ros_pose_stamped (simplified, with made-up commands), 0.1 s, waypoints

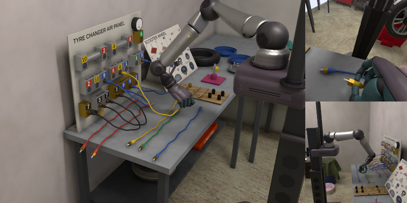R 421 -64 853, -2 -37 -93, -99 16 -5, 1, tips 17 34 107, 19 56 109, 7 45 63, -10 43 56, -22 41 51. Base. Camera -173 1310 1616, 44 -78 -45, -87 -50 1
pose: {position: {x: 0.4206, y: -0.0639, z: 0.8533}, orientation: {x: 0.631, y: -0.752, z: 0.141, w: 0.128}}
gripper: {position: 0.0014}
thumb: {thumb_x: 0.0171, thumb_y: 0.0342, thumb_z: 0.1067}
index: {index_x: 0.0195, index_y: 0.0562, index_z: 0.1086}
middle: {middle_x: 0.0066, middle_y: 0.0450, middle_z: 0.0626}
ring: {ring_x: -0.0101, ring_y: 0.0431, ring_z: 0.0558}
little: {little_x: -0.0218, little_y: 0.0414, little_z: 0.0508}
base: {forward: 0.0000, left: 0.0000, turn_left: 0.000}

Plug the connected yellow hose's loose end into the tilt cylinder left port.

pose: {position: {x: 0.4136, y: -0.0562, z: 0.9277}, orientation: {x: 0.771, y: -0.616, z: 0.145, w: 0.070}}
gripper: {position: 0.0005}
thumb: {thumb_x: 0.0190, thumb_y: 0.0506, thumb_z: 0.0976}
index: {index_x: 0.0215, index_y: 0.0403, index_z: 0.0982}
middle: {middle_x: 0.0066, middle_y: 0.0444, middle_z: 0.0630}
ring: {ring_x: -0.0102, ring_y: 0.0437, ring_z: 0.0555}
little: {little_x: -0.0214, little_y: 0.0414, little_z: 0.0507}
base: {forward: 0.0002, left: -0.0001, turn_left: 0.000}
